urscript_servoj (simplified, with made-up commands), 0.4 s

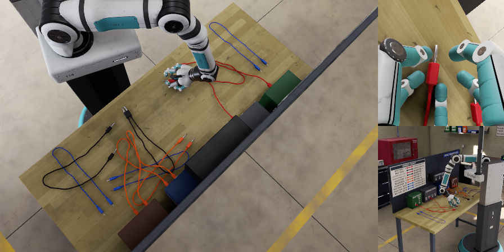R joints -69 77 87 16 60 -66, 122 340 32, -46 -53 -71, -58 79 -22, 46, tips 0 -31 146, 29 -10 147, 18 25 147, -19 26 146, -30 -10 147. Torso joints 932. Base. Camera 759 124 1351, -27 15 -95, 37 93 4
servoj([-1.2100, 1.3477, 1.5107, 0.2844, 1.0504, -1.1474])
rq_move(180)
set_thumb([0.000, -0.031, 0.146])
set_index([0.029, -0.010, 0.147])
set_middle([0.018, 0.025, 0.147])
set_ring([-0.019, 0.026, 0.146])
set_little([-0.030, -0.010, 0.147])
set_torso([0.932])
set_base([0.000, 0.000, 0.0000])

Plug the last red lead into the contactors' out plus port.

servoj([-1.2450, 1.3602, 1.4844, 0.2218, 1.0705, -1.1672])
set_index([0.029, -0.010, 0.146])
set_ring([-0.018, 0.025, 0.147])
set_base([0.000, 0.000, 0.0001])
